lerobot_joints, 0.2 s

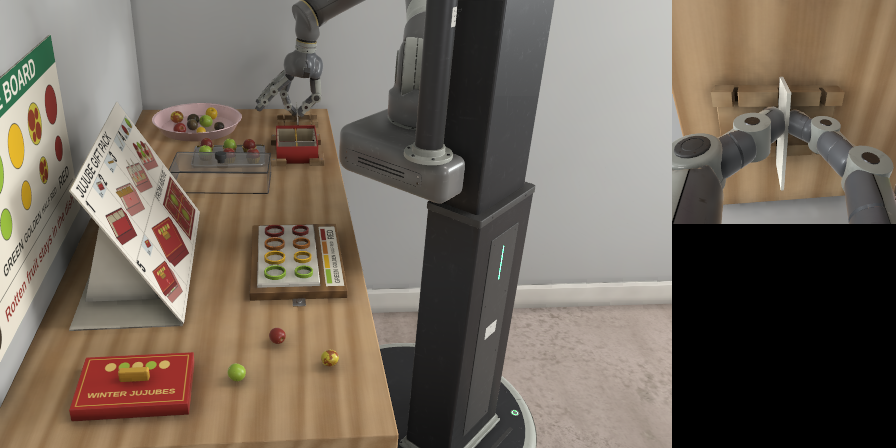R joints 56 63 51 82 -65 65 -61, 663 -251 52, 9 9 -99, 69 71 12, 0, tips 0 -10 175, 30 113 166, 0 10 178, -30 113 167. Torso joints 759. Base. Camera -710 1179 738, 57 -67 -47, -75 -66 2
{"j1.pos": 56.3, "j2.pos": 62.9, "j3.pos": 51.0, "j4.pos": 81.9, "j5.pos": -64.7, "j6.pos": 64.8, "j7.pos": -60.6, "grip.pos": 0, "thumb_x.pos": 0.0, "thumb_y.pos": -9.9, "thumb_z.pos": 175.4, "index_x.pos": 30.3, "index_y.pos": 112.8, "index_z.pos": 166.5, "middle_x.pos": 0.0, "middle_y.pos": 9.6, "middle_z.pos": 177.6, "ring_x.pos": -30.3, "ring_y.pos": 112.8, "ring_z.pos": 166.5, "t1.pos": 758.9, "forward.pos": 0.0, "left.pos": 0.0, "turn_left.pos": 0.0}

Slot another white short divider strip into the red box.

{"j1.pos": 56.7, "j2.pos": 61.2, "j3.pos": 52.0, "j4.pos": 82.0, "j5.pos": -64.0, "j6.pos": 66.6, "j7.pos": -61.5, "grip.pos": 0, "thumb_x.pos": 0.0, "thumb_y.pos": 11.2, "thumb_z.pos": 164.1, "index_x.pos": 30.3, "index_y.pos": 104.9, "index_z.pos": 171.5, "middle_x.pos": 0.0, "middle_y.pos": -23.1, "middle_z.pos": 158.6, "ring_x.pos": -30.3, "ring_y.pos": 104.9, "ring_z.pos": 171.5, "t1.pos": 759.3, "forward.pos": -0.1, "left.pos": 0.0, "turn_left.pos": 0.0}
